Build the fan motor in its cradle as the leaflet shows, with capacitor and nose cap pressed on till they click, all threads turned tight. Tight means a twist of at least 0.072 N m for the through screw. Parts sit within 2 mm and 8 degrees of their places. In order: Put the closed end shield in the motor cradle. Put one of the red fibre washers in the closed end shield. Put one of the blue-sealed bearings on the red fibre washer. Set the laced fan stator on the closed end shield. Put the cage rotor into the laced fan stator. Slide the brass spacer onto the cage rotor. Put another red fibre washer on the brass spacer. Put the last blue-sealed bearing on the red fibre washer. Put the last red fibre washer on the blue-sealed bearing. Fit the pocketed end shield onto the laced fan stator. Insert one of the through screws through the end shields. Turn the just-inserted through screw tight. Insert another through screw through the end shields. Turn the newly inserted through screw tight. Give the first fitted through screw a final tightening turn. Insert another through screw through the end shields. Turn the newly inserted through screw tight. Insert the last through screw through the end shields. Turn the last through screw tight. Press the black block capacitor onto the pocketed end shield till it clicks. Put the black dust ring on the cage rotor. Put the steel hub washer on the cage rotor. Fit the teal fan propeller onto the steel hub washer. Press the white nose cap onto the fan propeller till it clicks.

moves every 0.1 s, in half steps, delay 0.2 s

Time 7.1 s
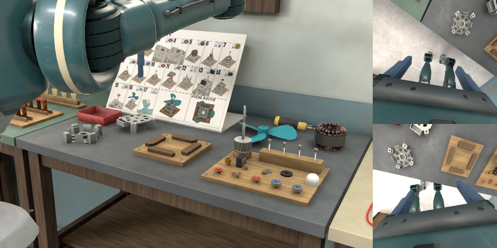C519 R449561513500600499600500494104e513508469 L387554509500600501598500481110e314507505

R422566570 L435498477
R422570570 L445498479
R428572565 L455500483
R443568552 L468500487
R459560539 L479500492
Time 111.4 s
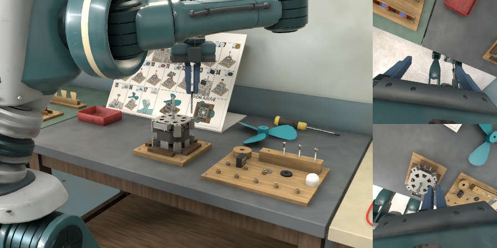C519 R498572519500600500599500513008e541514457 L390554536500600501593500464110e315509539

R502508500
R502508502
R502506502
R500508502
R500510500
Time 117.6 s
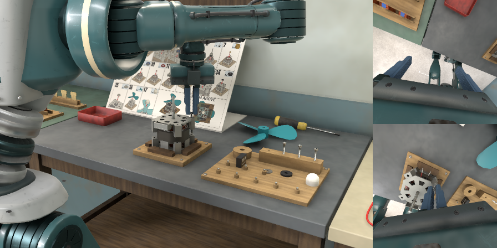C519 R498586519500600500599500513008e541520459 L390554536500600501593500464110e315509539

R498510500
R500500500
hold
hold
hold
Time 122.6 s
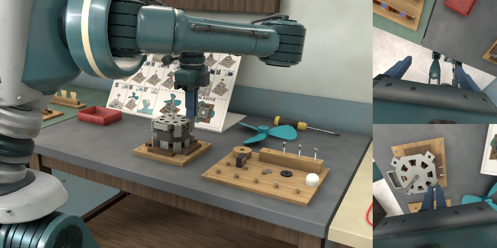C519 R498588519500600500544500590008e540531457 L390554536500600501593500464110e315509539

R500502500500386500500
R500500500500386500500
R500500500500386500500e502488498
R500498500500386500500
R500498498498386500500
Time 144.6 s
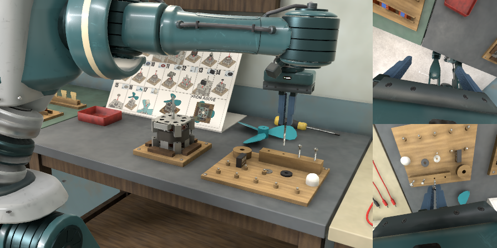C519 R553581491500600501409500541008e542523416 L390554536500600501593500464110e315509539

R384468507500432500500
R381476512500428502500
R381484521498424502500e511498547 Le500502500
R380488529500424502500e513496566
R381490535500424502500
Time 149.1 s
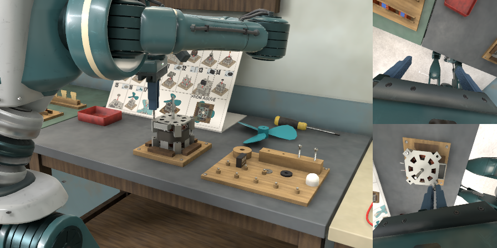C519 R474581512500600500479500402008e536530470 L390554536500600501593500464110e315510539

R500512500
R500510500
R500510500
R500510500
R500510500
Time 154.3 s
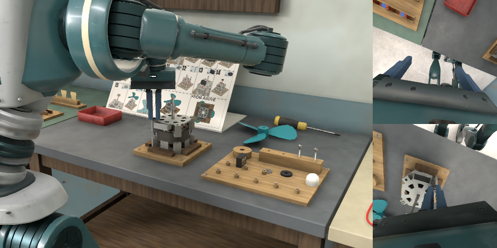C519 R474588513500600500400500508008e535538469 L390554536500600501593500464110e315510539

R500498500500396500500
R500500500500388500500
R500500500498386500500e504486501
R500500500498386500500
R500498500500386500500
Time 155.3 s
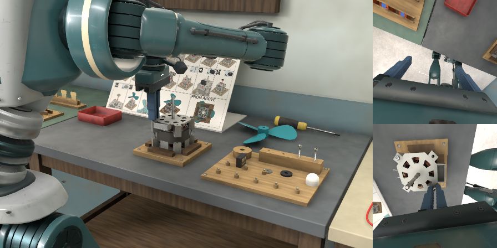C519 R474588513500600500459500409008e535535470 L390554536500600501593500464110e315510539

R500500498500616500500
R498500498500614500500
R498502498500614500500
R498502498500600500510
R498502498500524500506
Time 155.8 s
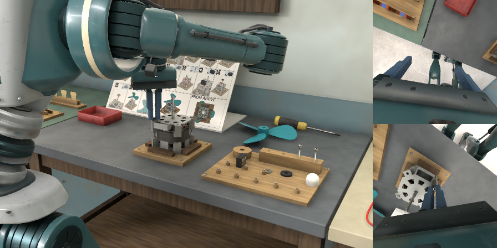C519 R474588513500600500401500487007e535537469 L390554537500600501593500464110e315509539

R500500500500440500500
R500498500500396500500
R500498500500388500500e502484502
R500500500498386500500
R500500500498386500500
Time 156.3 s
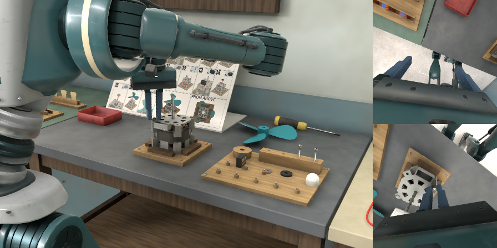C519 R473588512500600500406500467013e535538469 L390554536500600501593500464110e315509539

R500500500500386500500
R500500500500402500487
R500500500500478500500
R500500500500562500500
R500500498500606500500e503504496
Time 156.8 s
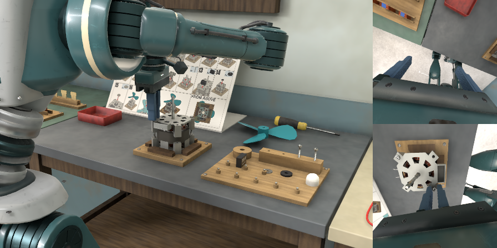C519 R474588512500600500470500404009e535535470 L390554536500600501593500464110e315509539

R498500498500614500500
R498500498500614500500
R498502498500612500500
R498502498500614500500
R498502498500606500500
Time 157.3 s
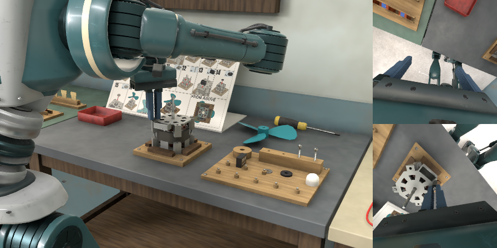C519 R474588513500600500405500468007e535537470 L390554537500600501593500464110e315510539

R498502498500568500500e500502500
hold
hold
hold
R500500500500500500500
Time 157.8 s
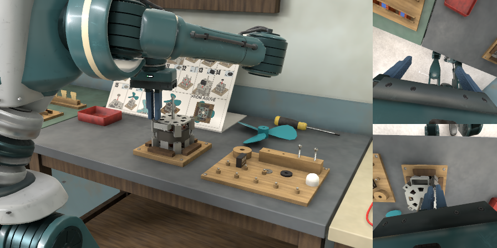C519 R474588513500600500404500529007e535538469 L390554536500600501593500464110e315510539

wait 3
R498500500500452500510
R496500497500406502506
R498500498498388502500
R500500498498386500500
R500500500500388500500
R500500500500388500500
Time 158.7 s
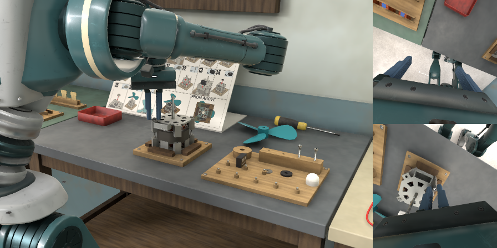C519 R474588512500600500403500476013e535537469 L390554536500600501593500464110e315510539

R500500500500386500500
R500500500500400500487e502488500
R500500500500478500500
R500500500500562500500
R498500498500606500500
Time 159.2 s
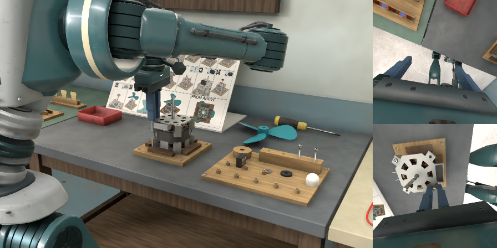C519 R473588512500600500468500405011e535535470 L390554536500600501593500464110e315510539

R498500498500614500500
R498500498500616500500e500504500
R498500498500614500500
R498500498500614500500
R498500498500600500510
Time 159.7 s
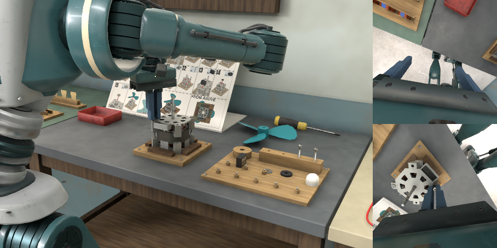C519 R474588513500600500409500458007e535537470 L390554537500600500593500464110e315510539

R496500497500524500506
R498500500500440500500
R500500502500396500500
R500500500500388500500
R500500498500386502500
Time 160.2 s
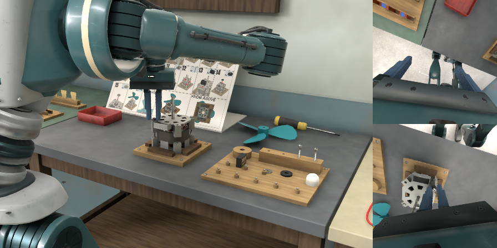C519 R473588512500600500400500496013e535538469 L390554536500600501593500464110e315510539

R500500500498386502500e502484502
R502500500498386500500
R500500500500402500487
R500500500500478500500
R500500500500562500500
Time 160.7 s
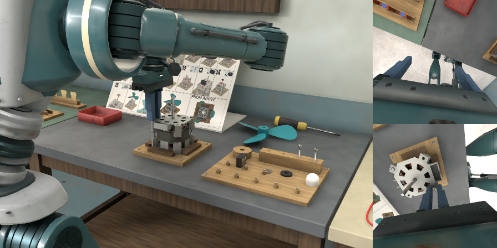C519 R473588512500600500452500412013e535535470 L390554536500600501593500464110e315510539

R498500498500604500500
R498500498502614500500
R498500498500614500500
R498500498500614500500e498504502
R498500498500616500500
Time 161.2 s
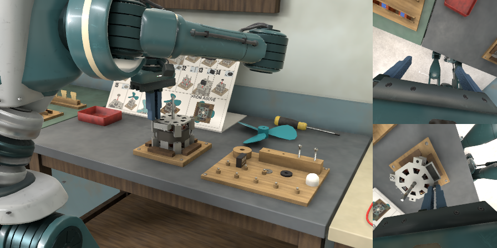C519 R474588513500600500420500440007e535537469 L390554537500600501593500464110e315510539

R498500498500602500510
R496500497500522500506
R496500497500438500500
R500500500500396500500
R502500500498388500500
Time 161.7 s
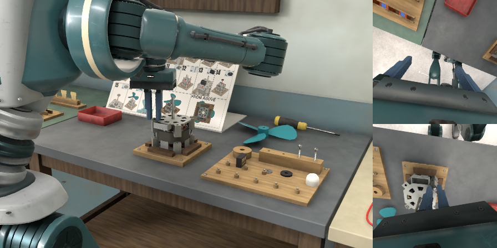C519 R473588512500600500401500513013e535538469 L390554536500600501593500464110e315510539

R500500500498386500500
R500500500500386502500
R500500500500388502500e500486502
R500500500498402500487
R500500500500478500500
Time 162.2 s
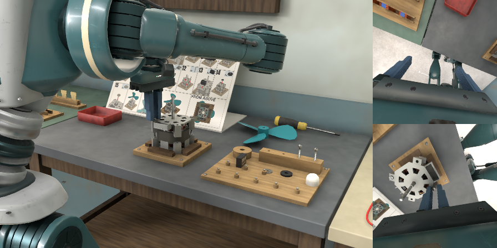C519 R473588512500600500435500424013e535536469 L390554536500600501593500464110e315510539

R498500498500560500500
R498500498500606500500
R498500498500614500500
R498500498500616500500
R498500498500616500500e500506498
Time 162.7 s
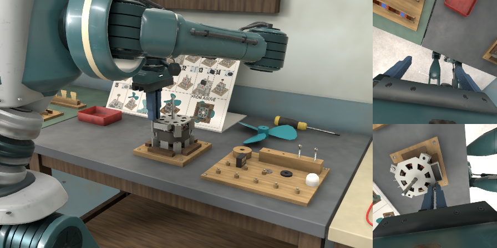C519 R474588513500600500435500424007e535536470 L390554537500600501593500464110e315510539

R498500498500616500500
R498500498500608500500
R496500497500570500500
hold
hold
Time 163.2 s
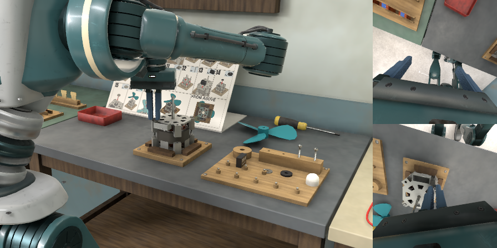C519 R474588513500600500401500516007e535538469 L390554537500600501593500464110e315510539

hold
R500500500500500500500
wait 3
R498500498500456500510
R496500497498410500506
R498500500498388500500
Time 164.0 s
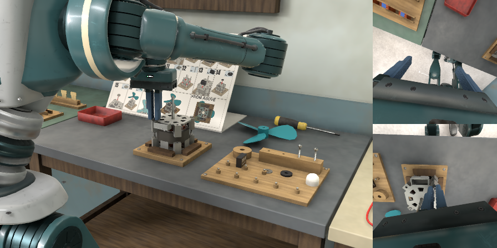C519 R474588513500600500404500528007e535539469 L390554536500600501593500464110e315510539

R500500500500386502500
R500500500500386502500
R500500500500388500500
R500500500500388500500
R500500500500400500487e502488500
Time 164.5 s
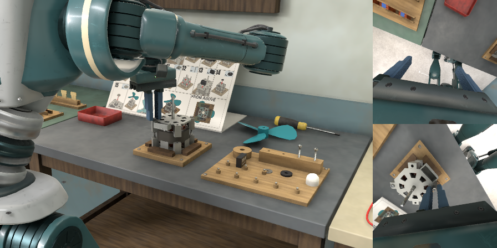C519 R473588512500600500421500439013e535537469 L390554536500600501593500464110e315510539

R500500500500478500500
R500500500500562500500
R498500498500606500500
R498500498500614500500
R498500498500614500500e500504500
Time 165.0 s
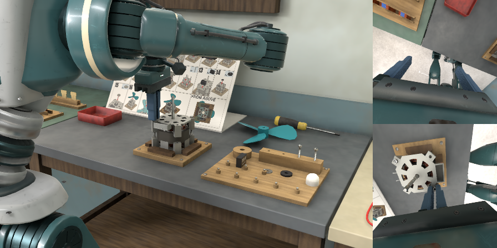C519 R474588513500600500451500413007e535536469 L390554537500600501593500464110e315510539

R498500498500614500500
R498500498500616500500
R496500497500600500510
R496500497500522500506
R498500498500438500500
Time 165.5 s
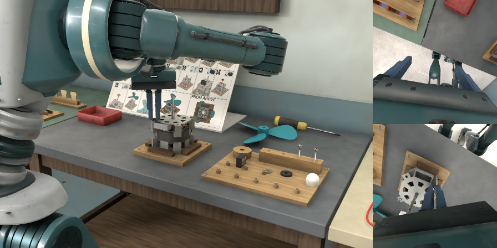C519 R474588513500600500400500498007e535538469 L390554537500600501593500464110e315510539

R500500500500394500500
R500500500498386502500
R500500500498386502500
R500500500500386500500e502482502
R500500500500386500500
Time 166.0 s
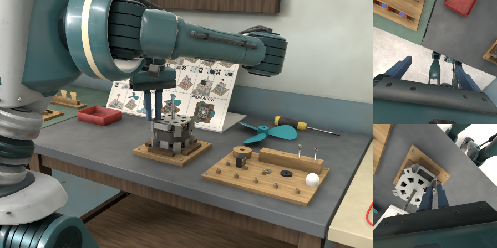C519 R473588512500600500410500456013e535538469 L390554536500600501593500464110e315510539

R502500500500402500487
R500500502500480500500
R500500500500562500500
R498500498500604500500
R498500498500614500500
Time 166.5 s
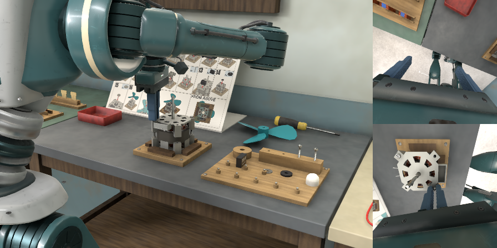C519 R473588513500600500466500406008e535535470 L390554537500600501593500464110e315510539

R498500498500616500500
R498500498500616500500
R498500498502616500500e501508496
R496500497502600500510
R496500497500524500506
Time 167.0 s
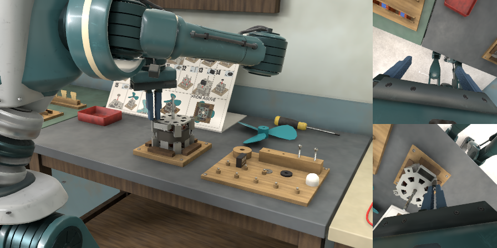C519 R474588513500600500403500477007e535538469 L390554537500600501593500464110e315510539

R498500500498440500500
R500500500498396500500
R500500500500388502500
R500500498500386502500e505484497
R500500500500386500500
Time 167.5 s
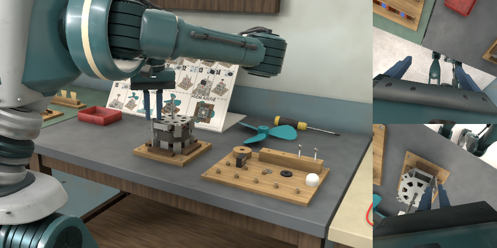C519 R473588512500600500403500476016e534538470 L390554536500600501593500464110e315510539

R502500500500386500500
R500500500498402500487
R500500500500478500500
R498500498500562500500
R498500498500606500500
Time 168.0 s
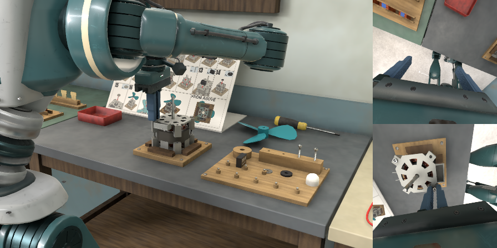C519 R474588513500600500467500405009e535535470 L390554537500600501593500464110e315510539

R498500498500616500500
R498500498500616500500e500508498
R498500498500616500500
R496500497500616500500
R496500497500608500500
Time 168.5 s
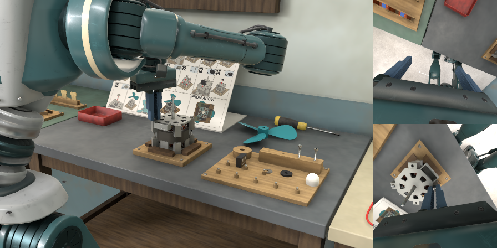C519 R474588513500600500409500457007e535537469 L390554537500600501593500464110e315510539

R496500497500570500500
hold
hold
hold
R500500500500500500500
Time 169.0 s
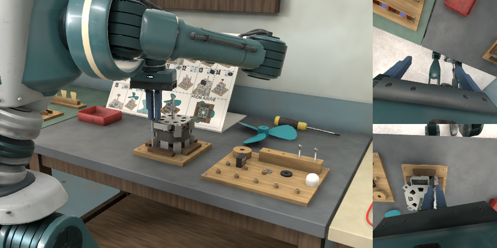C519 R474588513500600500404500527007e534540469 L390554537500600501593500464110e315510539

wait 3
R498500500500456502510
R496500497500410502506
R496500497498388500500
R500500500500386500500
R500500500500386500500
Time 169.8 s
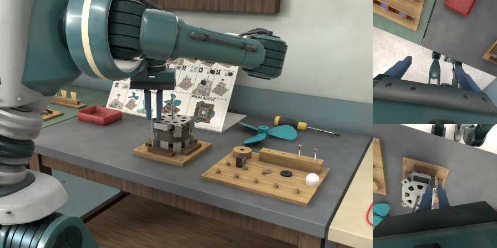C519 R473588512500600500400500497016e535539469 L390554536500600501593500464110e315510539

R500500500500386500500
R500500500498388500500
R500500500498402500487
R500500500500478500500e502492500
R500500500502562500500
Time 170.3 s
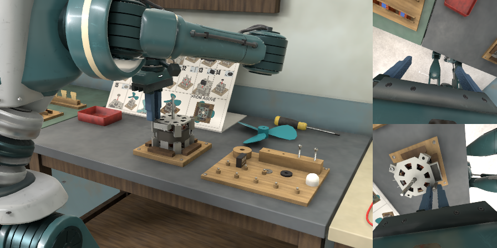C519 R473588512500600500452500412013e535537470 L390554536500600501593500464110e315510539

R498500498500606500500
R498500498500614500500
R498500498500614500500
R498500498500614500500
R497500495500616500500e500506498
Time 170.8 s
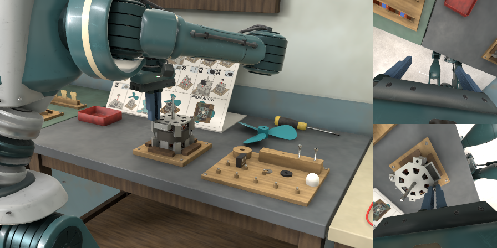C519 R474588513500600500420500440007e535538470 L390554537500600501593500464110e315510539

R497500495500600500510
R497500495500522502506
R498500500500440500500
R500500502500396500500
R500500500500386500500
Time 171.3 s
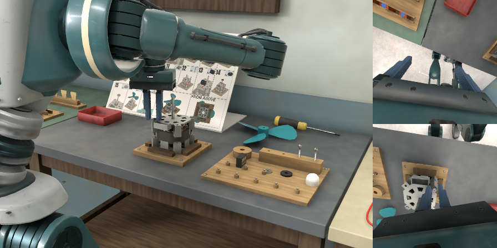C519 R473588512500600500401500513016e534539469 L390554536500600501593500464110e315510539

R500500500498386500500
R500500500498386500500
R500500500500386502500
R500500500500402502487
R500500500500480500500e502492500
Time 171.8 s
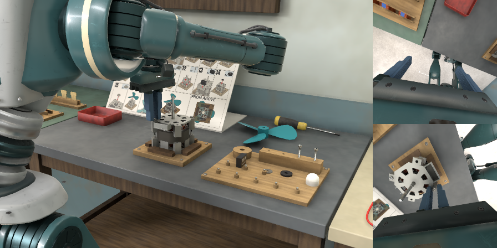C519 R473588512501600500435500424013e534537470 L390554536500600501593500464110e315510539

R500500500500562500500
R498500498500604500500
R498500498500614500500
R498500498500616500500
R498500498500616500500
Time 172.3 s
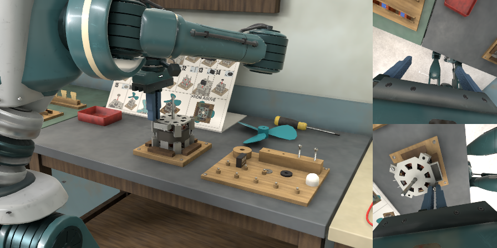C519 R474588513500600500434500425007e535537469 L390554537500600501593500464110e315510539

R497500495500616500500e498504502
R497500495500600500510
R497500495500524502506
R498500500500440500500
R500500500498396500500
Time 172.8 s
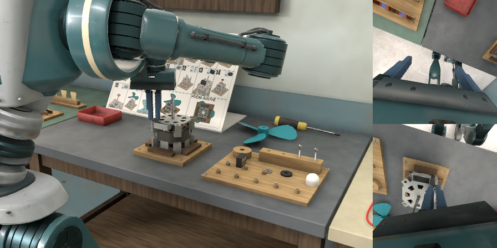C519 R474588512500600500401500515012e534539469 L390554537500600500593500464110e315510539

R500500500498386500500
R500500500500386500500
R500500500500386500500
R500500500500386502500
R500500502498402502487
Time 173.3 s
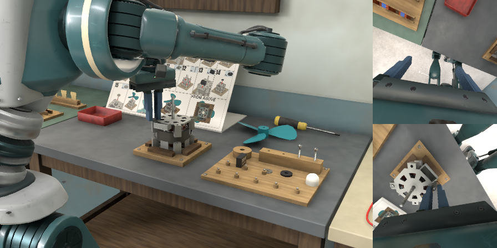C519 R473588512500600500421500439013e535538469 L390554536500600501593500464110e315510539

R502500500500478500500
R498500498500562500500e500500500
R498500498500604500500
R498500498500614500500
R498500498500616500500
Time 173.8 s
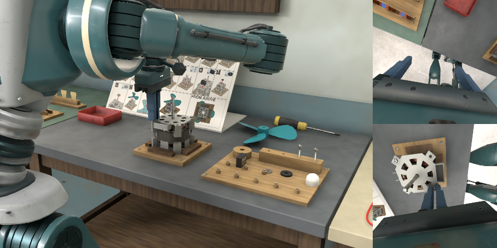C519 R473588513500600500451500413007e535537469 L390554537500600501593500464110e315510539

R498500498500616500500
R496500497500616500500
R497500495500606500500e498504502
R497500495500568500500
R496500497500528502500
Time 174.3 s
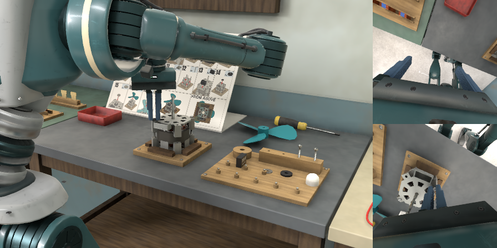C519 R474588513500600500400500498007e534540469 L390554537500600501593500464110e315510539

hold
hold
R500500500500500500500
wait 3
R496500497498454500510
R496500497498408500506
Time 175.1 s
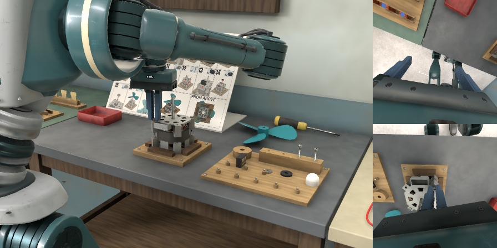C519 R474588513500600501404500528007e534539469 L390554536500600501593500464110e315510539

R496500497498388502500
R498500500500386502500
R500500500500386500500
R500500500500386500500
R500500500500386500500
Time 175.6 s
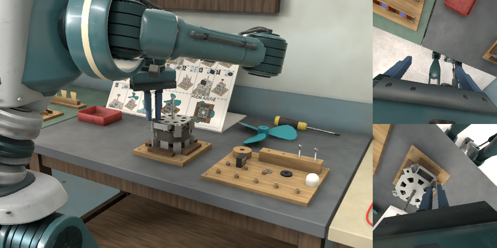C519 R473588512500600500410500456013e535538469 L390554536500600501593500464110e315510539

R500500500500402500487
R500500500500478500500e502492500
R500500500500562500500
R499500496500606500500
R499500496500614500500
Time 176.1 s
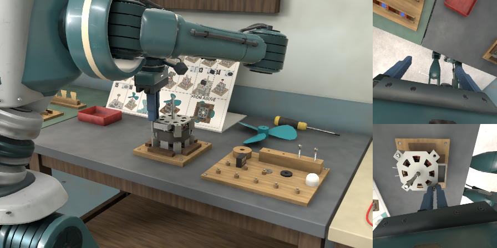C519 R473588513500600501466501406009e535536470 L390554537500600501593500464110e315510539

R499500496500616502500
R499500496500616502500
R497500495498614500500e497506504
R497500495498600500510
R495500495498522502506
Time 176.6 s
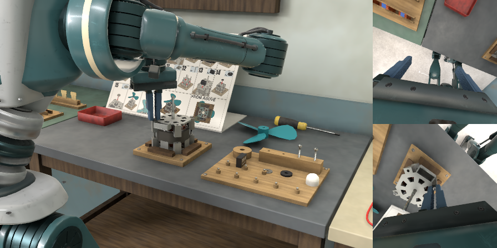C519 R474588513500600501403500477007e535539469 L390554537500600501593500464110e315510539

R495500495498440502500
R500500500500396500500
R500500500500388500500
R500500500500386500500
R500500500498386500500
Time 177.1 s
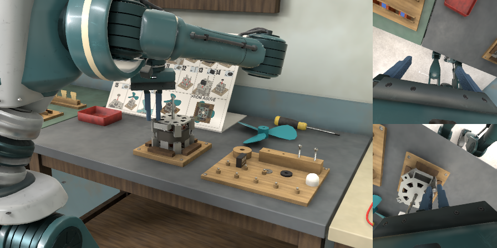C519 R473588512500600500403500477014e534539469 L390554536500600501593500464110e315510539

R500500500498386500500
R500500500500402502487e500486502
R500500500500478502500
R500500498500562500500
R498500498500606500500
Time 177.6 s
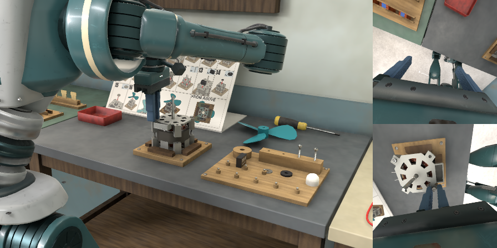C519 R473588512500600500467500405011e535536470 L390554537500600501593500464110e315510539

R498500498500614500500
R499500496500616500500
R497500495500616500500
R497500495500616500500e498508500
R497500495500602500510
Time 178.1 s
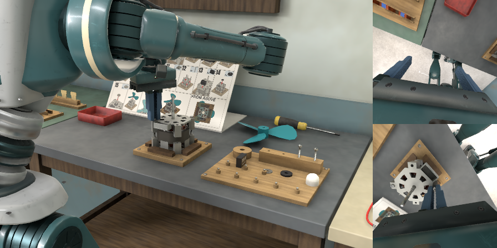C519 R474588513500600500409500458007e535538469 L390554537500600500593500464110e315510539

R497500495498524502506
R497500495498440502500
R500500500500396500500
R500500500500388500500
R500500500498386500500
